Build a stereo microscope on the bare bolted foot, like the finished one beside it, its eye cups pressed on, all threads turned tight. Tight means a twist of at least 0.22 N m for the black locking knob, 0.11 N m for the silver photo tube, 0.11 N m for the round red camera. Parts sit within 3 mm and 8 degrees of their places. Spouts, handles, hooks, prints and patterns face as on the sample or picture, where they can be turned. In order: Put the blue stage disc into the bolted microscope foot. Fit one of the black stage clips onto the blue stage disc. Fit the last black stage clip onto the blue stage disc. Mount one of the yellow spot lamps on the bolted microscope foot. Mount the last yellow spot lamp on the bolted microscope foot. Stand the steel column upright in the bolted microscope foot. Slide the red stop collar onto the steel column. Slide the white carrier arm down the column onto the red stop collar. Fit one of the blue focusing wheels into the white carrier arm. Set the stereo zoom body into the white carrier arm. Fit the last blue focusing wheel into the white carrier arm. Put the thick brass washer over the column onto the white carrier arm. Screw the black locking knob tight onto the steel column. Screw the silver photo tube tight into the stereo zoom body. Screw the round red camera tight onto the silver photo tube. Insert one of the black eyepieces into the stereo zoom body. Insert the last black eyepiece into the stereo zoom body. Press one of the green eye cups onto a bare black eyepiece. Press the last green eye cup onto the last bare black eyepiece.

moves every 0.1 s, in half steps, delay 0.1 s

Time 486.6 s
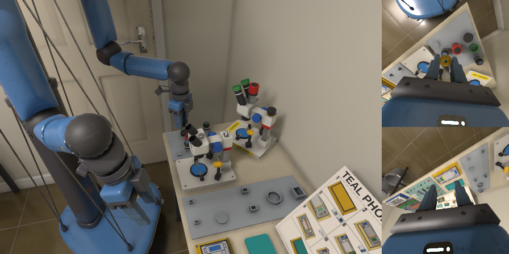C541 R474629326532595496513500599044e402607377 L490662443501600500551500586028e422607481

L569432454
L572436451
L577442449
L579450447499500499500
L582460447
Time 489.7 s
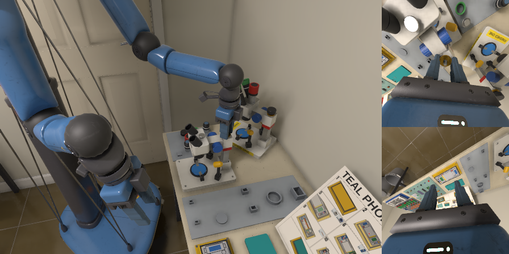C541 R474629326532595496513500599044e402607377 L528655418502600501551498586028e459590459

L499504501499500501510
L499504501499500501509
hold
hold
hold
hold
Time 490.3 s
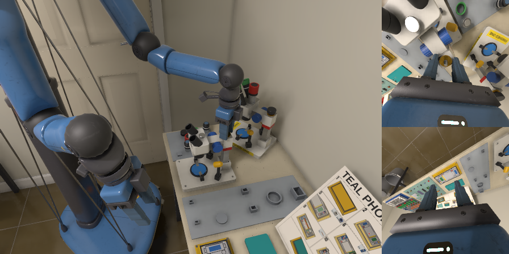C541 R474629326532595496513500599044e402607377 L528655418501600500551499586037e459590459

hold
hold
L501482501
L500462503
L493454507
L483462517500500500509
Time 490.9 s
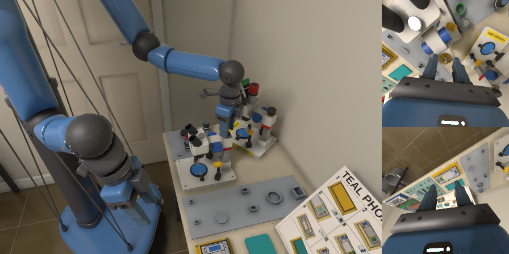C541 R474630326532595496513500599044e402607377 L528650419501600500551499586037e458591460

L469484537
L456508555
L445530569
L440540573
L439546575
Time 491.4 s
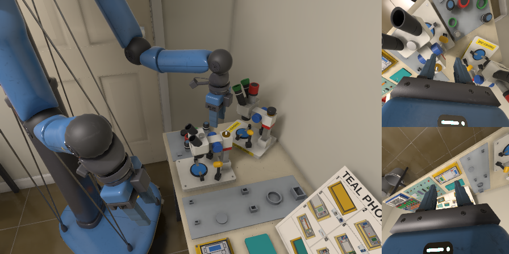C541 R474629326532595496513500599044e402607377 L517650432502600500551499586046e443601471

L440548573
L442552572
L442554572500500503500
L443558568
L445562566
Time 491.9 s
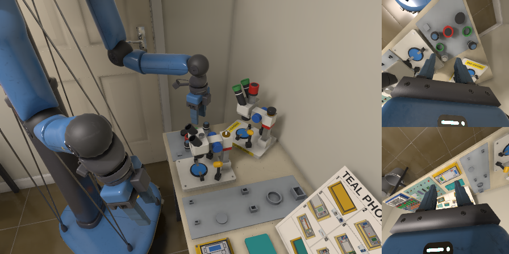C541 R474629326532595496513500599044e402607377 L500665452500600500551500586046e424606482

L449568562
L455574556
L464578544
L476576530
L489560514
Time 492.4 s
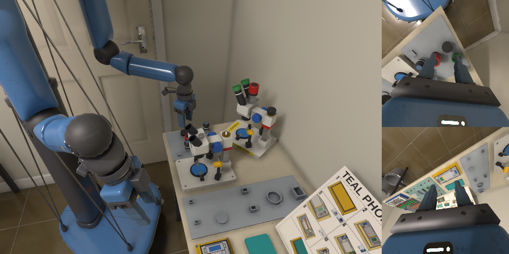C541 R474629326532595496513500599044e402607377 L488685467500600500551500586046e413607486

L496542504
L500520500
L500506500
hold
hold
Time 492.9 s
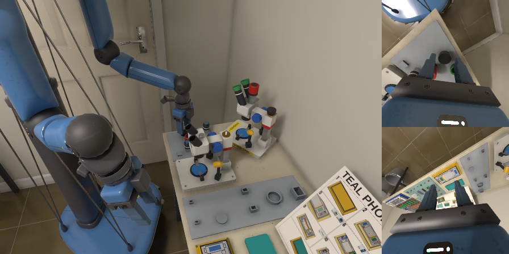C541 R474629326532595496513500599044e402607377 L487693468500600500551500586046e414607486

L500498500
hold
hold
L501512499500502500500
L501524496
L500528497
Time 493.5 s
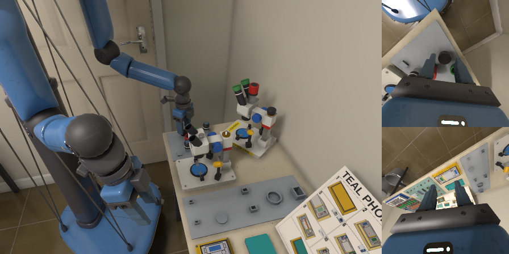C541 R474629326532595496513500599044e402607377 L487695468500600500552500586046e415607486

L500522500
L500512500
hold
hold
L500500500500500500460
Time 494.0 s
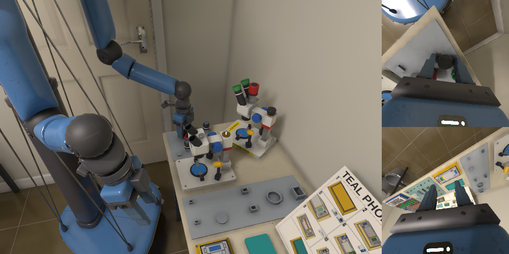C541 R474629326532595496513500599044e402607377 L487699468500600500552500586046e416607485

L500500500500500500460
L500498500500500500460
L500498500500500500462
L500500500
hold
hold
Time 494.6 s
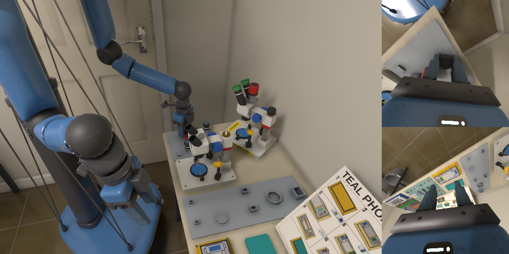C541 R474629326532595496513500599044e402607377 L487699468500600500552500586031e417607485

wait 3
L500478500500496500500
L503456503500490500500
L506436509500480500500
L511420514500472500500
L520410511500462500500
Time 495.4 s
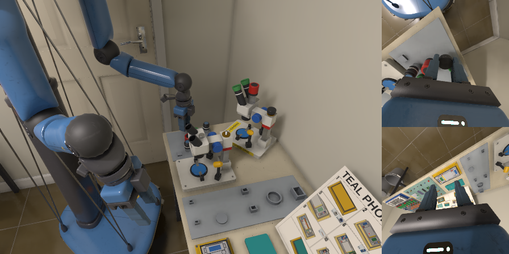C541 R474629326532595496513500599044e402607377 L489688469501600500542500591031e414607486

L531408506500452500500
L540414492501444501500
L544424476501438501500
L544436465500436500500
L541448459499434499500
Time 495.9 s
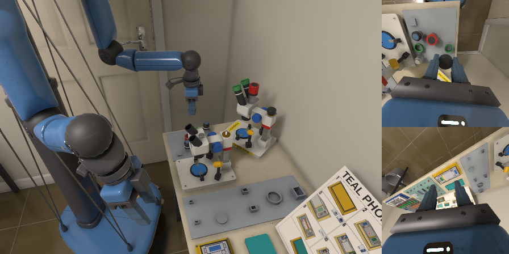C541 R474629326532595496513500599044e402607377 L498665467501600501492500600031e418607485

L538456456499434499500
L537460455499436499500
L536464451499436499500
L536468445499436501500
L537468441497436500500
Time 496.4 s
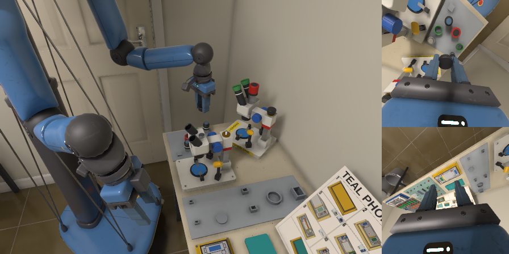C541 R474629326532595496513500599044e402607377 L510652452501600500431501572031e434604478

L538470437499436499500
L541470428499436499500
L546470421499438499500
L544476417499446499500
L541482417499456499500
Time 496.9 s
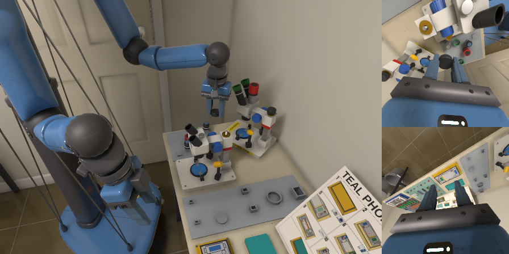C541 R474629326532595496513500599044e402607377 L521645431502600501403502522031e450597467

L536492428499468499500
L529504441499476499500
L516516465499486499500
L506520486499494499500
L501514499
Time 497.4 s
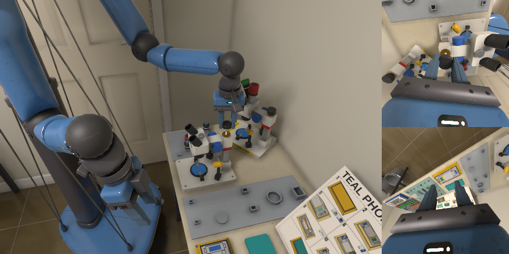C541 R474630325532595496513500599044e402607377 L528646418502600501400502503031e458591459

hold
hold
hold
hold
L500508503499500501500
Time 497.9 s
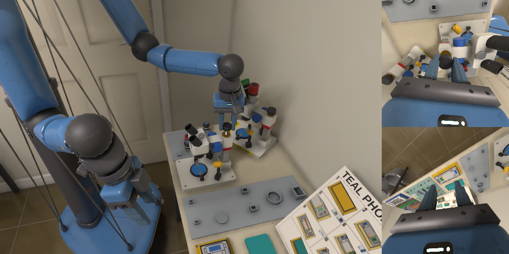C541 R474629326532595496513500599044e402607377 L528647418503600500400503503031e458591459

L499514504
L500516503
L501516501
L500516500
L500514500
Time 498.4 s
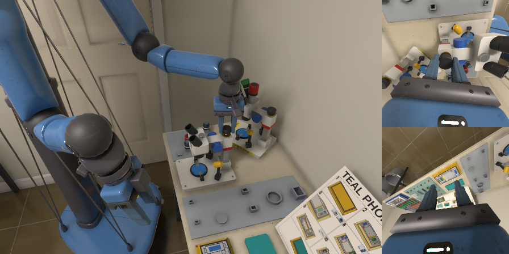C541 R474629326532595496513500599044e402607377 L528652418502600499400502503031e458591460

hold
L500508503
hold
hold
L500508503500546500500
L500508503501592499500
